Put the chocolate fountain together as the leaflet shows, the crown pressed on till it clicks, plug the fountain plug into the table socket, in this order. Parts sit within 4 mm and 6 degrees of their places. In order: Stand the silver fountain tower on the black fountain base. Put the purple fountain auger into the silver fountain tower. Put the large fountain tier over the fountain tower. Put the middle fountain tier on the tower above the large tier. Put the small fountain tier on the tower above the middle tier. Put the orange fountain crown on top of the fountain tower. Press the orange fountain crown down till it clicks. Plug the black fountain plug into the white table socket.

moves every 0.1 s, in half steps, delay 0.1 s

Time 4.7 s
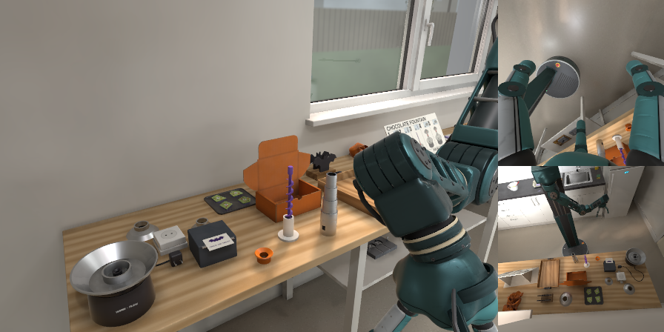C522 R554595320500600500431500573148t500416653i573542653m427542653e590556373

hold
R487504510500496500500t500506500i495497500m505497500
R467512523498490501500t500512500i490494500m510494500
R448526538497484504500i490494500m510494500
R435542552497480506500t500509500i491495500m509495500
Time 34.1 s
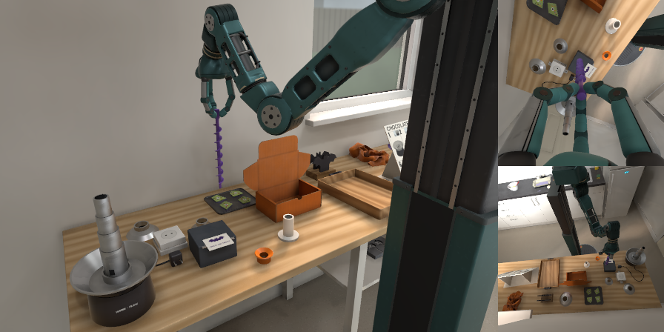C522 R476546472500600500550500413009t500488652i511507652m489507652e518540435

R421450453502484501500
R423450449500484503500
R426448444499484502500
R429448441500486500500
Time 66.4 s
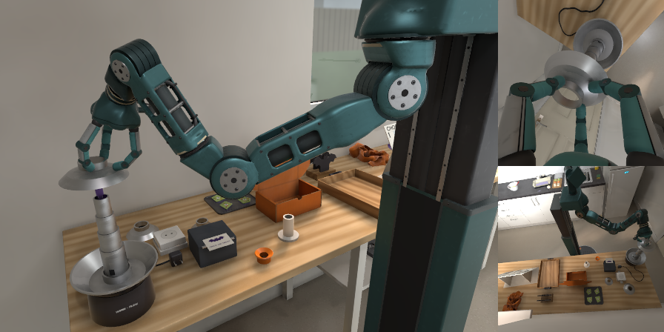C522 R425560410464593500545518413047t500463652i519511648m469518652e493563398

Rm511489496
Rm511489496
Rt500512497m511489496
Rm511489496
R503512500501500501500m511489496
R504534498m511489496
R503560497503500500500m511489496
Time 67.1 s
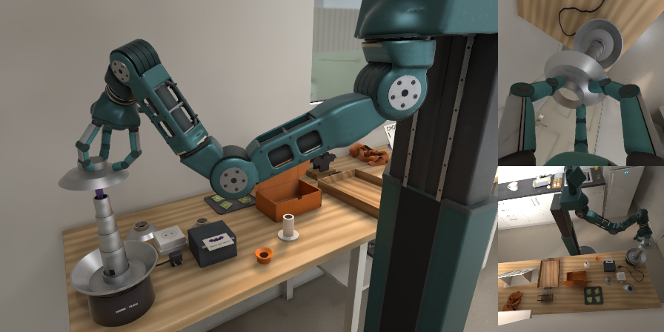C522 R425561410463593501545519413047t500463652i519511648m468518652e493564398

R501576499m511489496
R500586500501500501500m511489496
R500588500m511489496
R500584500m511489496
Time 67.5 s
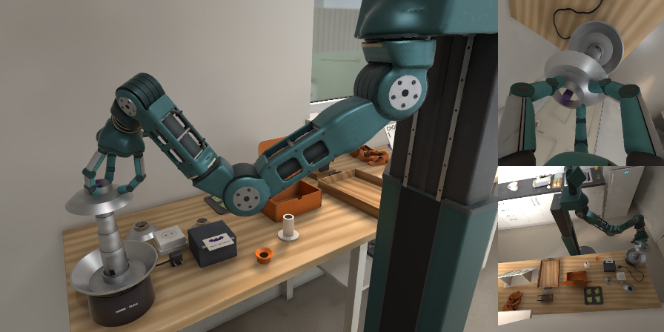C522 R425577409463593502545520413047t500463652i519511648m468518652e499574399

R501576499m511489496
R503562500m511489496
R500546500m511489496
R500528500m511489496
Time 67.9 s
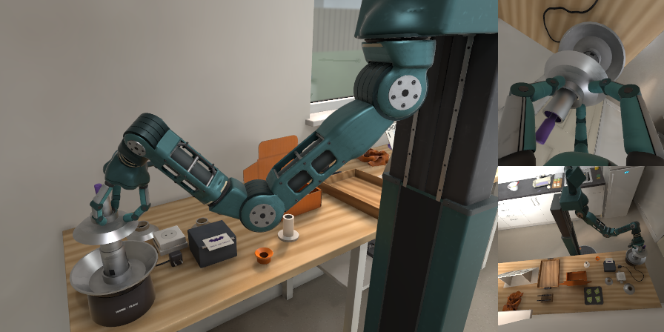C522 R425592409463593502545520413047t500463652i519511648m468518652e506584399

Rm511489496
Rm511489496
Rm511489496
Rm511489496
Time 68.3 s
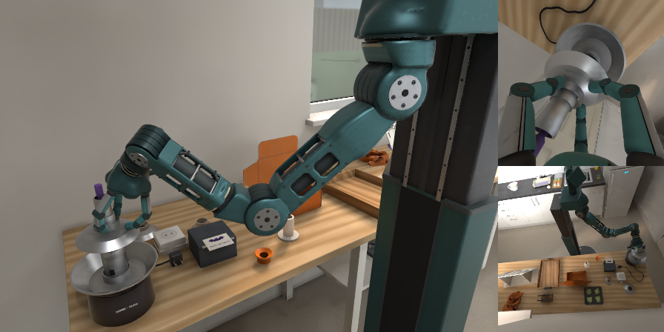C522 R425597409463593502545520413047t500463652i519511648m468518652e508585400

Rm511489496
Rm511489496
Rm511489496
Rm511489496
R500504503m511489496
R502510504m511489496
R502516504m511489496
R502520504m511489496
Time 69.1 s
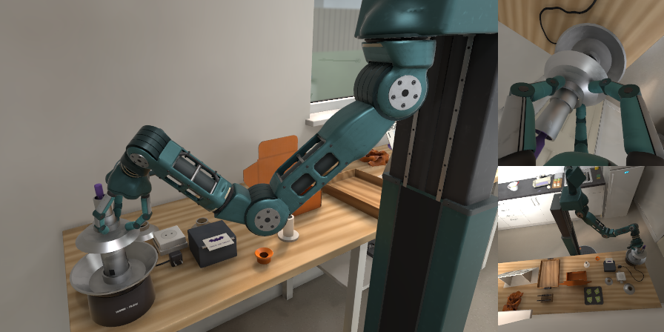C522 R425598410463593502545520413047t500463652i519511648m468518652e508586400

R501528501m511489496
R500534500m511489496
R500538500t500511497m511489496
R501538501m511489496
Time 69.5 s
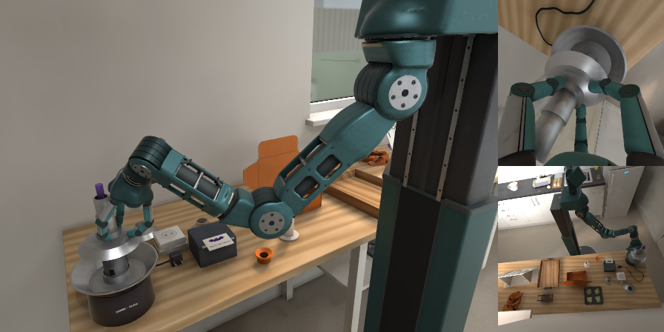C522 R425604410463593502545520413047t500463652i519511648m468518652e510588400

R501528501m511489496
Rm511489496
Rm511489496
Rm511489496
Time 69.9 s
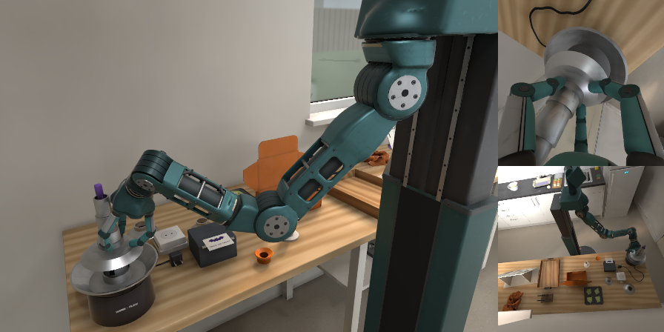C522 R425610410463593502545520413047t500463652i519511648m468518652e513590401

Rm511489496
Rm511489496
Rm511489496
Rm511489496
Rm511489496
Rm511489496
Rm511489496
Rm511489496
R499500501501500499500t500508498m509491497
Rt500503499m503497499
Rt500499500m499500500
R501498501t500499500i501501500m499501500
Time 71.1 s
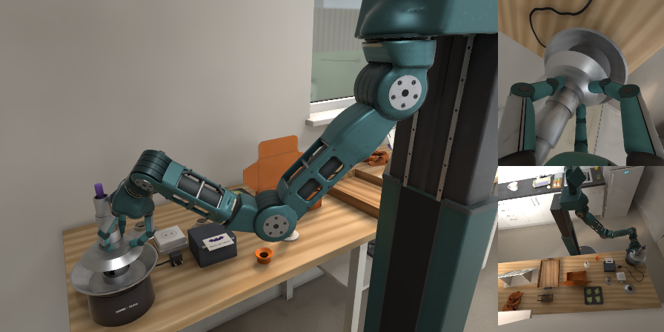C522 R425610410464593503546520413047t500463652i519511648m468518652e512590401

Rt500498500i503501500m499501500
Rt500497500i503502500m498501500
Rt500494500i508505502m495503500
Rt500494500i514508503m493504500
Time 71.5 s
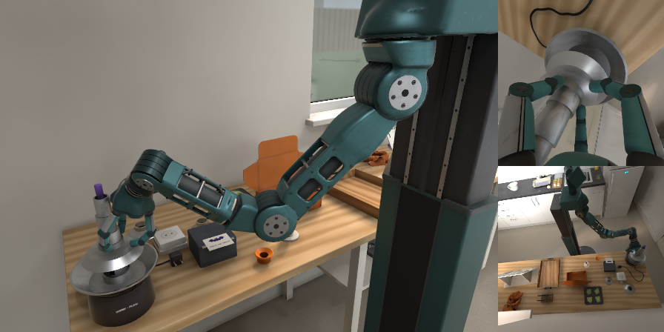C522 R425609410464593503545520413051t500461652i520512648m466520652e512590401

Rt500497500i514508503
Rt500499500i511506502m498501500
Ri507504501m501499500
Ri504502501
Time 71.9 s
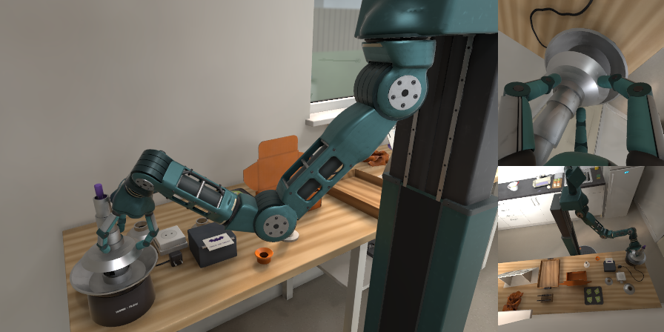C522 R425610411464593503545520413070t500456652i534520651m460523652e512590401

hold
hold
R500474500
R500444500
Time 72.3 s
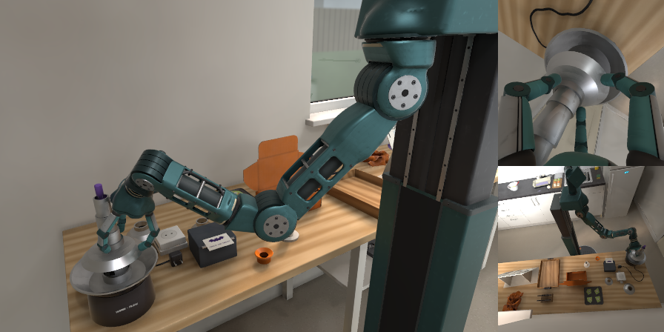C522 R425609411464593503545520413072t500456652i538522652m461522652e512590401

R499422499
R500414500
R500408500
R500408500
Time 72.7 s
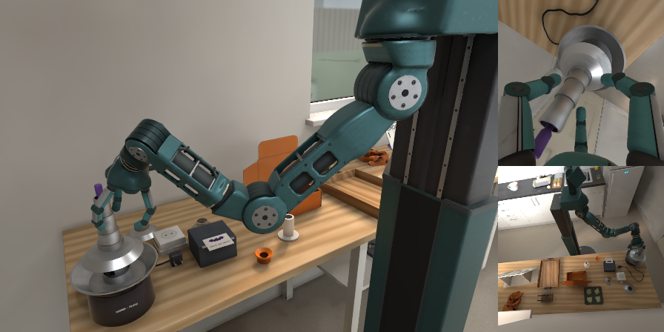C522 R425592410463593503545520413072t500456652i538522652m461522652e507584400

R500408500
R500408500
R500410500
R500416500
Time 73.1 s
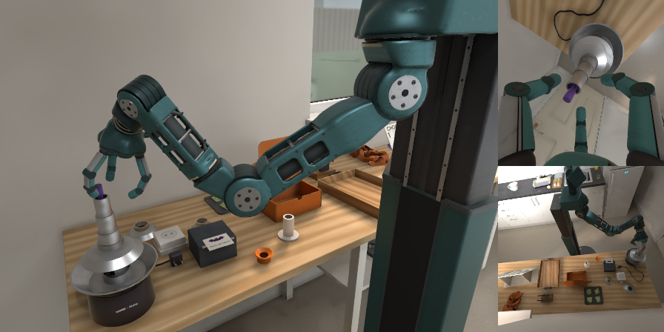C522 R425572410463593503545520413072t500456652i538522652m461522652e498574399

R500434500
R500452500
R500474500
hold
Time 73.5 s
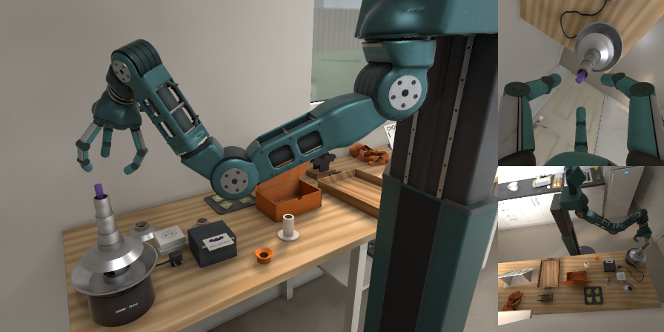C522 R425559410464593503546520413072t500456652i538522652m461522652e493564398

hold
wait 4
R499502499
hold
hold
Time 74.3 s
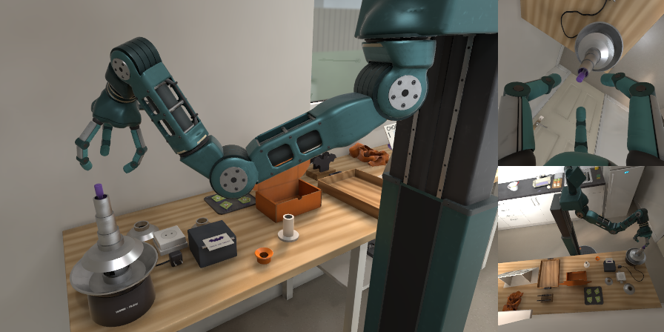C522 R425559410464593503545520413072t500456652i538522652m461522652e492563398

hold
B502500497
B507500487
R500500500 B515500473
R496502502 B524499458
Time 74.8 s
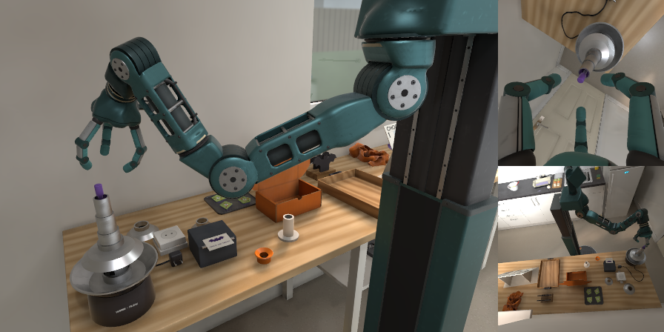C522 R425559411463593503545520413072t500456652i538522652m461522652e491563399

R493504502498502499500 B531499446
R493504502 B536498437
B540497430
R501500503 B543497426
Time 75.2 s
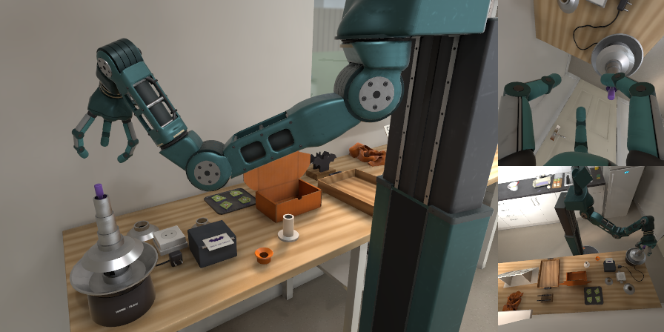C522 R414559432465593508530520407072t500456652i538522652m461522652e478563409

B543497427
R499500502 B542497428
B540497432
B536498440
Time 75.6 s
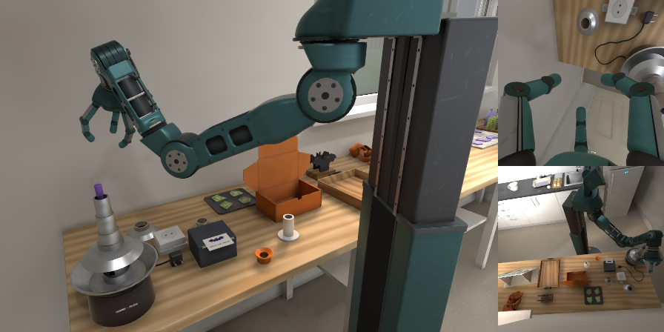C522 R404559464468593516509520402072t500456652i538522652m461522652e462563428

B530498449
B523499460
B515499474
R503496496 B506499489
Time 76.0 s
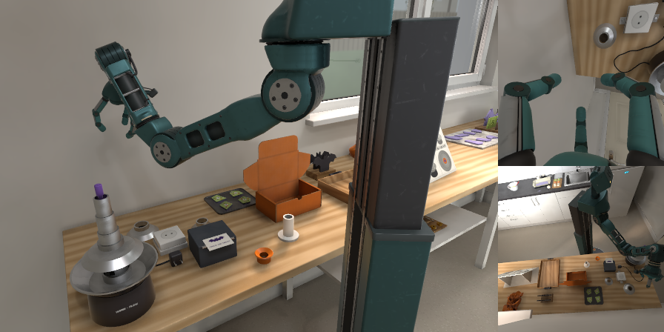C522 R401560489471593521493520402072t500456652i538522652m461522652e453562443

R503496494
hold
hold
R498502500
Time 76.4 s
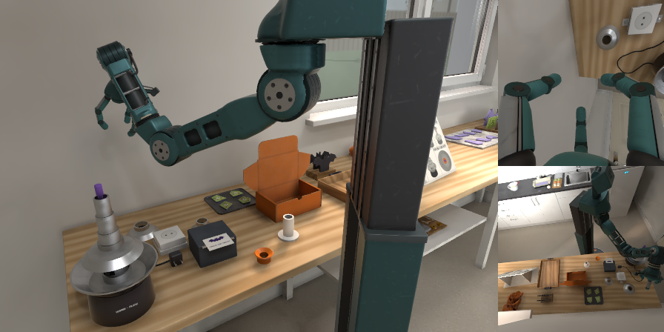C522 R402559491471593521491520402072t500456652i538522652m461522652e452562445

hold
hold
hold
hold
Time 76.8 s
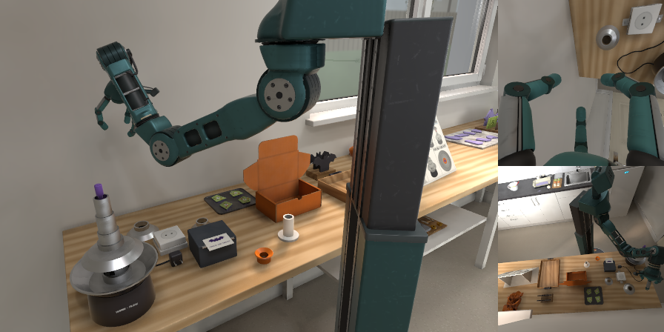C522 R402559491471593522491520402072t500456652i538522652m461522652e452563444

R500526500499498496500 B500500500
R498556502496494491500
R498584502494492489500
R500598500494490487500
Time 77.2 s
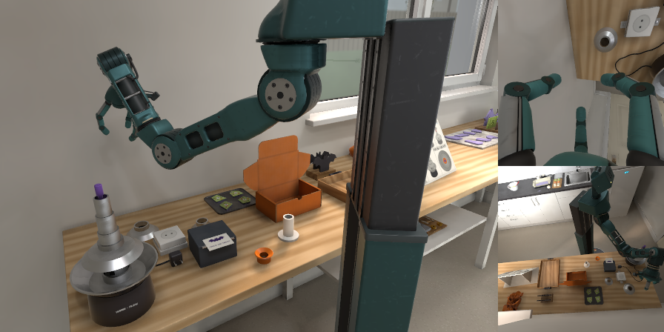C522 R402565491473594520494519402072t500456652i538522652m461522652e453565444

R500606500493488484500
R500606500493488484500
R500608502492488486500
R498610502492488486500
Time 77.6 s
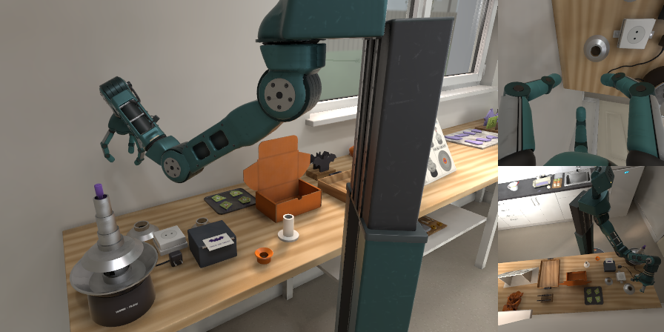C522 R402587491483598513503514401072t500456652i538522652m461522652e459574443

R498608500490488486500
R498606500490488486500
R500602502492490486500
R500592500494490489500
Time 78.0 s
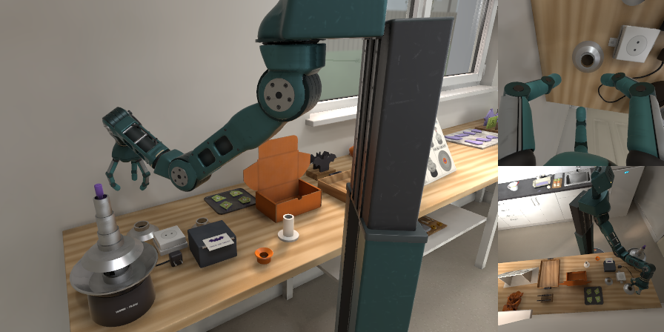C522 R402608491492599506512507401072t500456652i538522652m461522652e462579442

R500572500495492493500
R500550500495496495500
R500524500498498498500
hold
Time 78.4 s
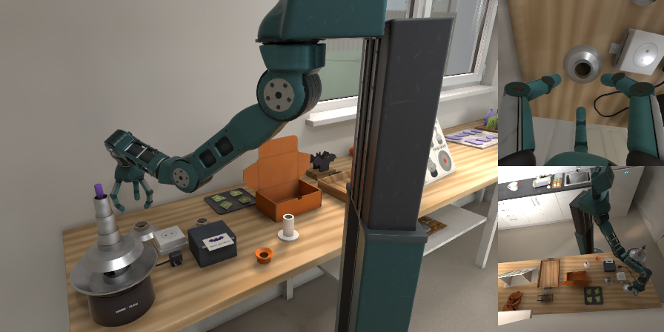C522 R402626491499600501519501402072t500456652i538522652m461522652e463580442

hold
hold
hold
R502526500
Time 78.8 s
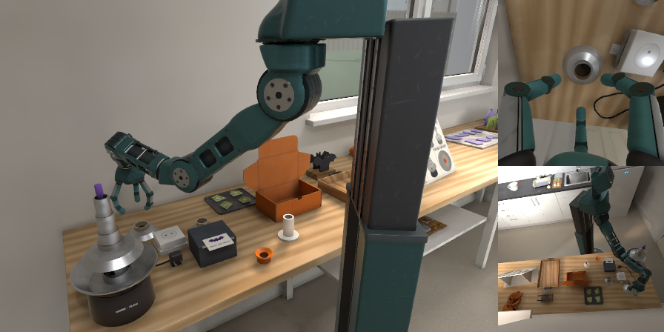C522 R402628491500600500520500402072t500456652i538522652m461522652e463580442

R506554501
R510570502498500500500
R508570501t500502500i498499500m502499500
R504558501t500505500i496498500m504498500
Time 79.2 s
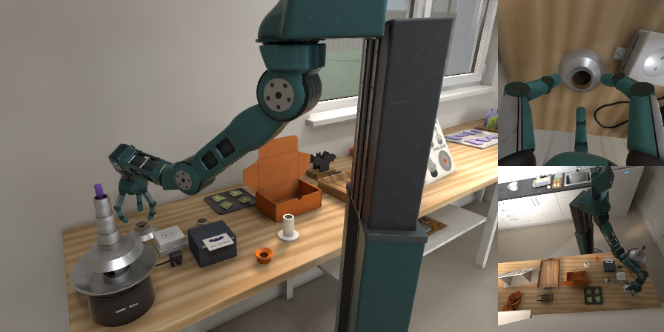C522 R403637491500600500520500402072t500456652i538522652m461522652e465582442

R502542500
R500520500t500501500i499500500m501500500
Rt500504499i495497499m505497499
Rt500501500i499499500m502499500
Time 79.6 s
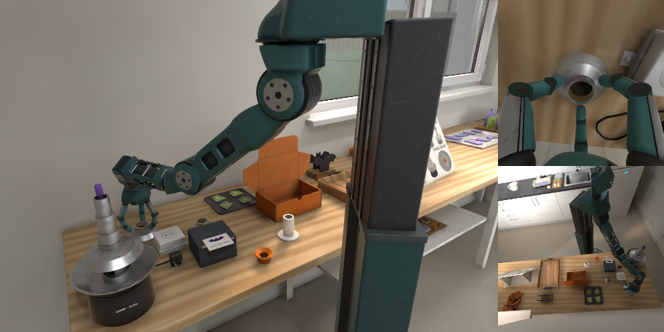C522 R404647491500600500520500402065t500460652i535520652m464521652e465582442

Rt500503500i497498500m504498500
Rt500500501i500500501m501500501
R500502500t500504501i497498501m504498501
Rt500504500i496498500m504498500
Rt500505500m505497500
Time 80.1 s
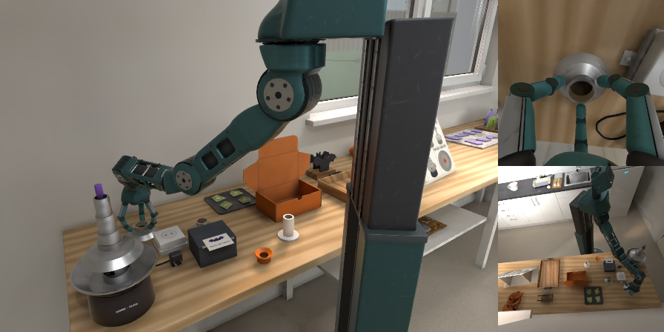C522 R404647491500600500520500402058t500463653i533519652m468519653e465582442

Rt500506500i495497500m505497500
Rt500505500m505497500
Rt500502500i499500500m505497500
Rt500504498i495497498m505497498
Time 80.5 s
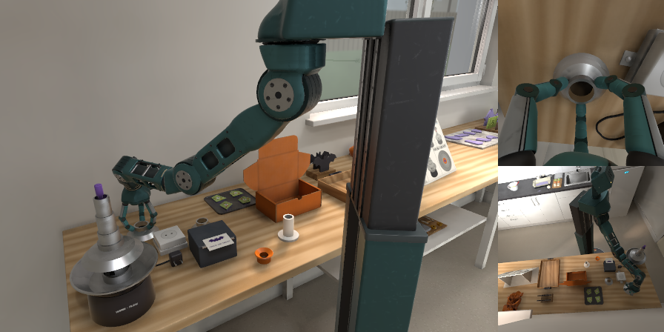C522 R404647491500600500520500402048t500468653i529517653m472516653e465582442

Rt500508497i490494496m510494496
Rt500512495i485491494m514492493
Rt500511496m514492494
Ri486492495
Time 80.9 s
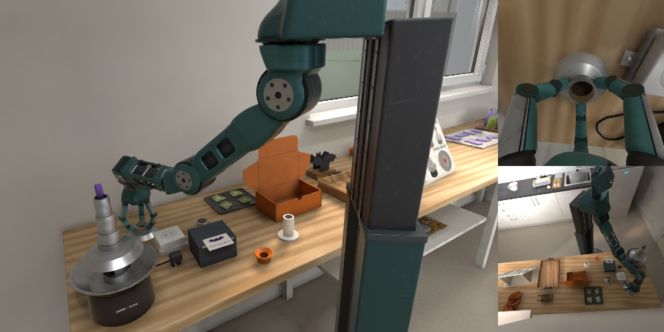C522 R404647491500600500520500402046t500469652i528516652m474515652e465582442

hold
Rm513493495
hold
R500494500
R500474500
R500450500
R500434500
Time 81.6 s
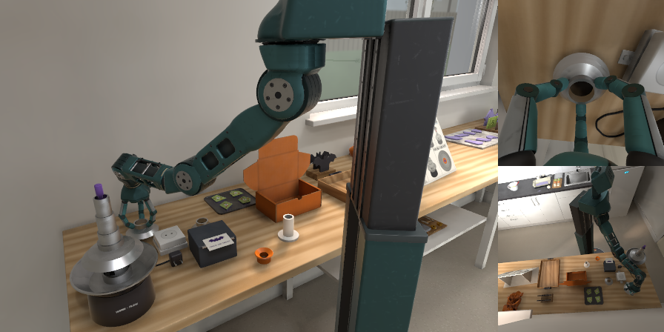C522 R404645491500600500520500402045t500469652i528516652m474515652e465582442

R500428498
R500420498
R500414500
R500410502
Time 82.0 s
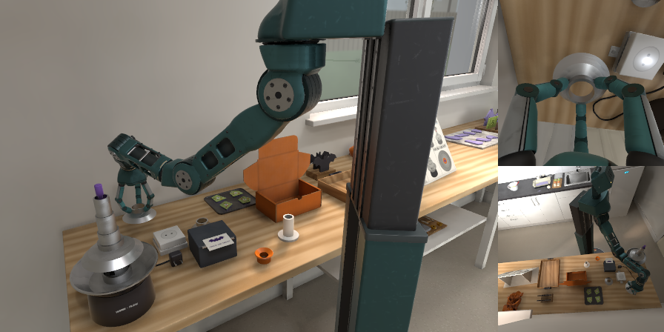C522 R404627491500600500520500402045t500469652i528516652m474515652e465582442

R500410500
R500410500
R500410500
R500410500
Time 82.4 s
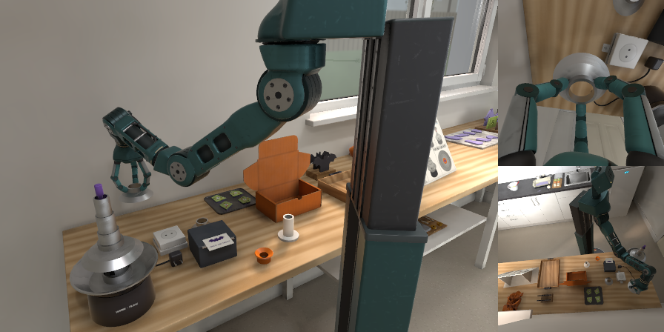C522 R403608491500600500520500402045t500469652i528516652m474515652e461577444

R500410500
R500410500
R500410500
R500410500
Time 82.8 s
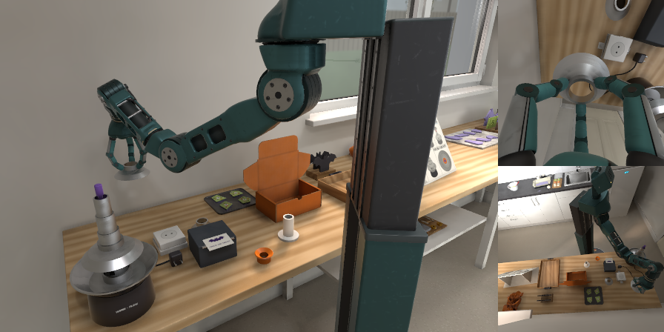C522 R403588491500600500520500402045t500469652i528516652m474515652e456568447

R500410500
R500412500
R500412500
R500412500
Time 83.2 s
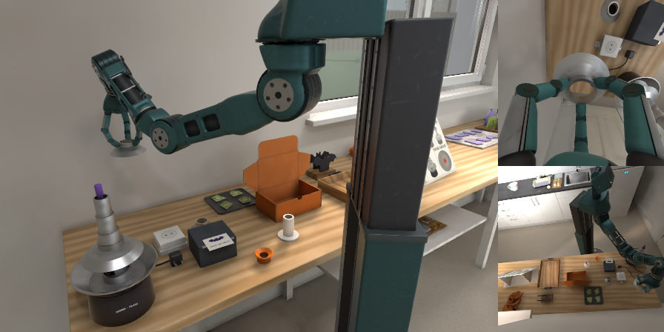C522 R403569491500600500520500402045t500469652i528516652m474515652e452556449

R500416500
R502432500
R502454500
R500476500
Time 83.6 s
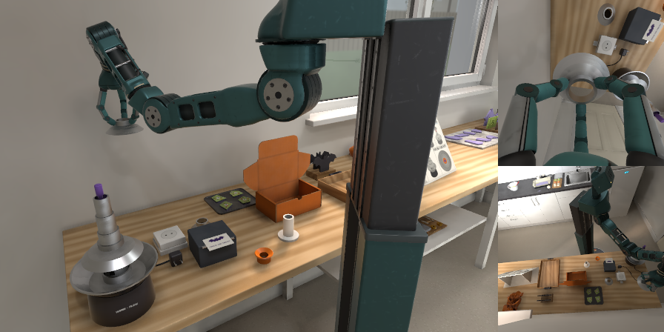C522 R404553491500600500520500402045t500469652i528516652m474515652e448543451

Ri486491495m513494495
Ri486491495m513494495
Ri487491495m513494495
Ri487491495m513494495 B500500501
Ri487491495m513494495 B496500508
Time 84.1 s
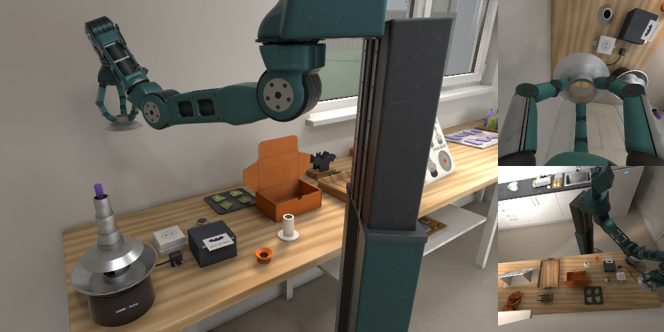C522 R404551491500600500520500402045t500469652i528516652m474515652e448540452

Ri487491495m513494495 B489500521
R503498496i487491495m513494495 B480499536
R506494493i487491495m513494495 B473499549
R506494493i487491495m513494495 B467498558
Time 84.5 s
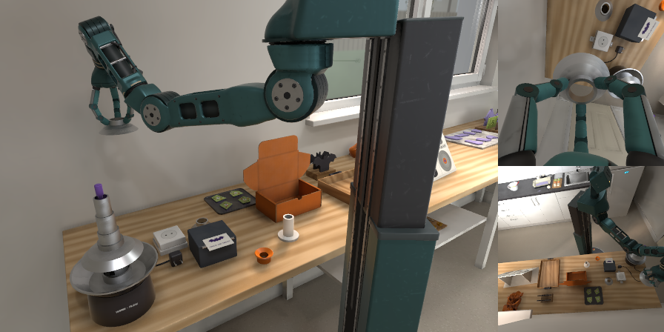C522 R403552480500600499527499404045t500469652i528516652m474515652e450540446

Ri487491495m513494495 B463498566
Ri487490495m513494495 B461498571
R500500500i487490495m513494495 B460497573
R500500500500498500500i487490495m513494495 B461497573
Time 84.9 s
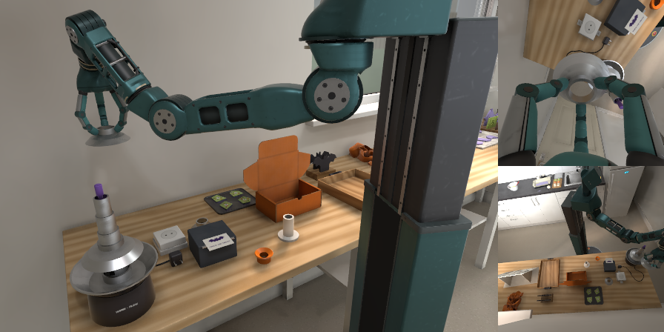C522 R407551453500600500544500410045t500469652i528516652m474515652e460540427

Ri487490495m513494495 B463498567
R502498501500500500500i487490495m513494495 B468498557
R499500504i487490494m513494495 B473499548
Ri487490494m513494495 B480499536
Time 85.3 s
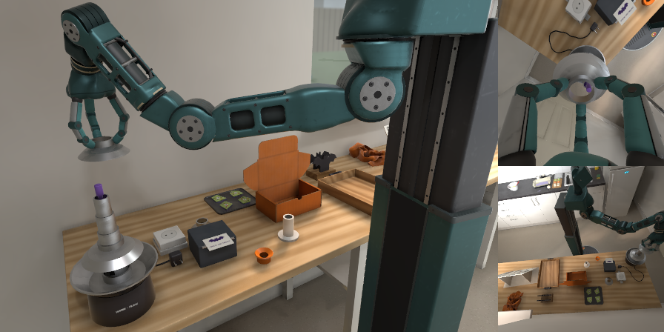C522 R418551422500600500563500422045t500469652i528516652m474515652e474541409

R495502503i487490494m513494495 B488499522
R496502502i487490495m513494495
R496502502i487490495m513494495
Ri487490495m513494495
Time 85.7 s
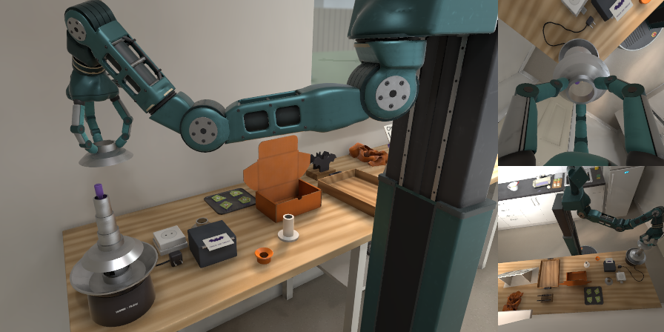C522 R422551416500600500567500426045t500469652i528516652m474515652e480541404

Ri487490495m513494495
Ri487490495m513494495
Ri487490495m513494495
Ri487490495m513494495
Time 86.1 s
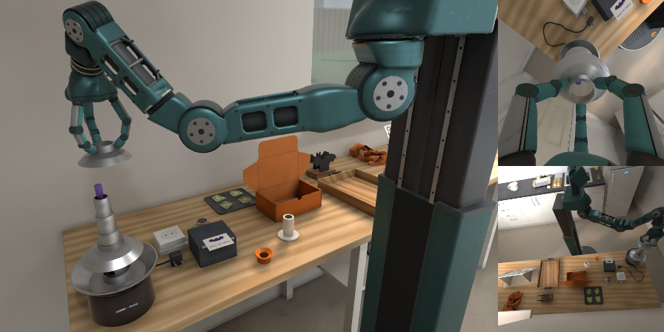C522 R421551416500600500567500426045t500469652i528516652m474515652e479541404

Ri487490495m513494495
Ri487490494m513494495
Ri487490494m513494495
R498504496i487490494m513494495 B500500500
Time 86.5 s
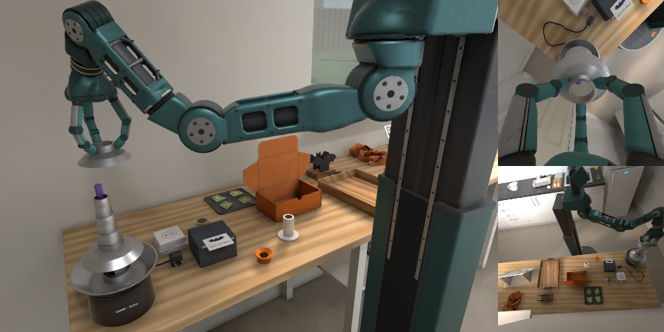C522 R421551416500600500567500426045t500469652i528516652m474515652e479541404

R487518484500498500500i487490495m513494495
R481530473i487490495m513494495
R481536473500496500500i487490495m513494495
R487530481i487490494m513494495
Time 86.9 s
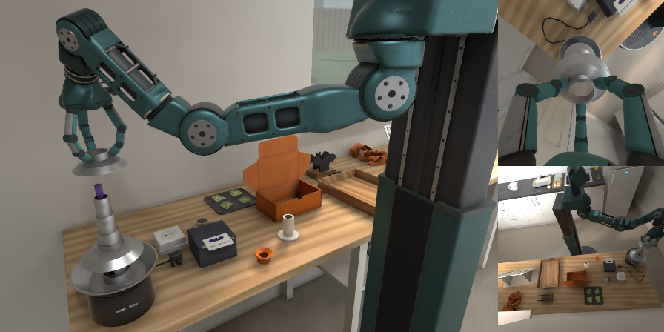C522 R419556412500600500568500426045t500469652i528516652m474515652e480541402

R495516490i487490494m513494495
Ri487490494m513494495
Ri487490495m513494495
Ri487490495m513494495
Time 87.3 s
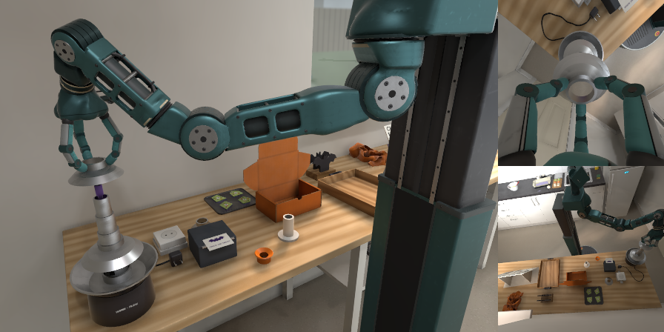C522 R417559410500600500569500427045t500469652i528516652m474515652e480543401

Ri487490495m513494495
Ri487490494m513494495
Ri487490494m513494495
Ri487490494m513494495
Ri487490494m513494495
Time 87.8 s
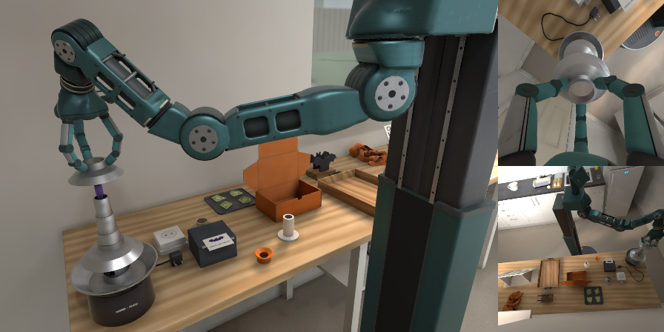C522 R417559410500600500569500427045t500469652i528516652m474515652e480543401

R500500500i487490495m513494496
R500516500503500500500i487490495m513494496
R498540499i487490495m513494495
R498562499503500500500i487490495m513494495
R498576499i487490495m513494495
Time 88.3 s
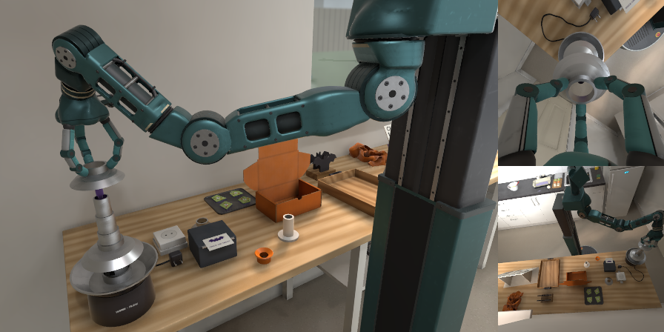C522 R417563410500600501569500427045t500469652i528516652m474515652e481546400

R500576500i487489494m513494495
R500570500i487489494m513494495
R500556500i487489494m513494495
R500542500i487489495m513494495
